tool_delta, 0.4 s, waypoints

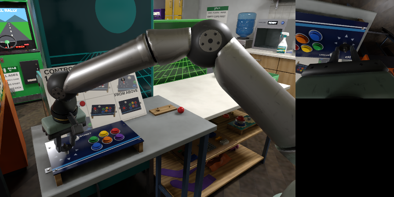R -264 371 520, -22 95 21, -69 0 -72, 34. Base. Camera 456, 0 38 92, 100 1 0

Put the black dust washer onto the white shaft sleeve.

R501500504500500500491 B500500500
